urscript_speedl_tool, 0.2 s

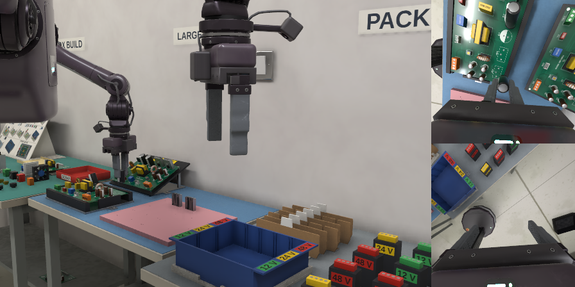R 13 87 597, 0 100 0, 24 0 -97, 110. L -308 327 1441, 1 100 0, 53 0 85, 24. Base. Camera 409, 0 16 99, 100 0 0

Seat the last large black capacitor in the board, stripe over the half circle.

speedl(in_tool([-0.001, -0.002, -0.001, 0.00, 0.00, 0.00]), a=5) # right
rq_move(0) # right
speedl(in_tool([0.254, -0.005, 0.008, 0.00, 0.00, 0.00]), a=5) # left
rq_move(214) # left
set_base([0.000, 0.000, 0.00])
